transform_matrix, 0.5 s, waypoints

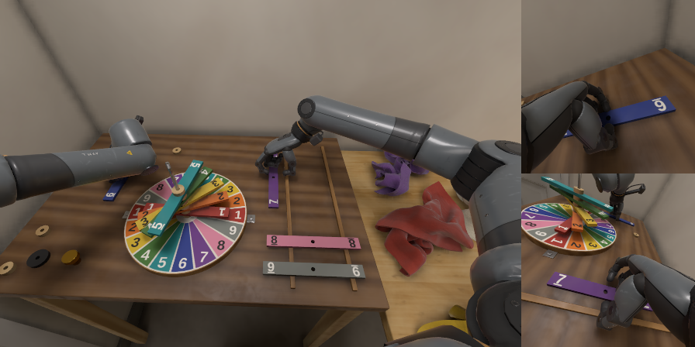R 583 -168 19, -26 9 -96, 45 89 -4, 23, tips 17 19 108, 26 74 109, 6 44 75, -13 41 67. L 706 286 0, 27 -4 -96, -5 -100 3, 12, tips 17 -26 108, 26 -64 109, 6 -44 70, -13 -40 61. Base. Camera 128 -18 524, 67 -15 -72, -22 -98 0
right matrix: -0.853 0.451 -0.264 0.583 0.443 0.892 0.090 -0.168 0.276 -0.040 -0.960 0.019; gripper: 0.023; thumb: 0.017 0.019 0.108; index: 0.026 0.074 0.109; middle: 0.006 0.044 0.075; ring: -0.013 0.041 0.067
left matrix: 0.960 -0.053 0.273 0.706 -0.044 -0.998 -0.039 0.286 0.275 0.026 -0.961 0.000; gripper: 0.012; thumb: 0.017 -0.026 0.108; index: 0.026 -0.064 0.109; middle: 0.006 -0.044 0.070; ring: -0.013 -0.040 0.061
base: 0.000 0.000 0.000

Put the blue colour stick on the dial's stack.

right ring: -0.013 0.040 0.066
left matrix: 0.924 -0.282 0.258 0.699 -0.265 -0.959 -0.101 0.265 0.276 0.025 -0.961 0.059; gripper: 0.000; thumb: 0.017 -0.030 0.106; index: 0.024 -0.057 0.107; middle: 0.006 -0.044 0.064; ring: -0.013 -0.041 0.058
